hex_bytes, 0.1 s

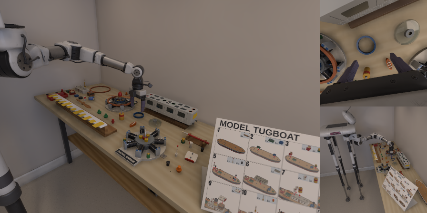R -110 417 886, 0 100 -1, 72 -1 -70, 92. Base. Camera 501, 3 41 91, 100 -8 0

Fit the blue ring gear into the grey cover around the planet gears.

8727B585E7FC7FE7792AE800800800
